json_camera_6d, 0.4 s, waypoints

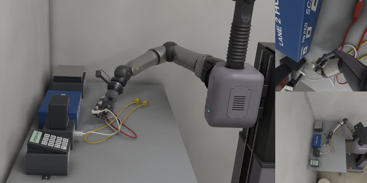R -154 75 1436, -44 35 -83, -7 91 42, 5, tips 14 29 104, 20 47 105, 5 46 104, -9 36 47. Base. Camera 649, 6 -93 -35
{"arm": {"position": [-0.154, 0.075, 1.436], "rotation": [-0.896, -0.239, 0.374, -0.067, 0.906, 0.419], "gripper": 0.005, "thumb": [0.014, 0.029, 0.104], "index": [0.020, 0.047, 0.105], "middle": [0.005, 0.046, 0.104], "ring": [-0.009, 0.036, 0.047]}, "base": [0.000, 0.000, 0.000]}

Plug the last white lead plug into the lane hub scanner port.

{"arm": {"position": [-0.179, 0.092, 1.451], "rotation": [-0.883, -0.206, 0.421, -0.030, 0.921, 0.388], "gripper": 0.000, "thumb": [0.015, 0.041, 0.100], "index": [0.019, 0.040, 0.103], "middle": [0.004, 0.040, 0.102], "ring": [-0.009, 0.036, 0.047]}, "base": [0.000, 0.000, 0.000]}
